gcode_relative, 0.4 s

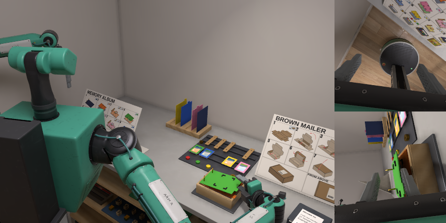R 290 -652 98, 83 51 -21, -11 -23 -97, 42. L 454 211 394, 0 0 -100, 0 -100 0, 110. Base. Camera -703 -574 893, 87 20 -44, 22 -98 0

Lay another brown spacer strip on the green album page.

T1 G91 G1 X-3.6 Y-9.1 Z1.0
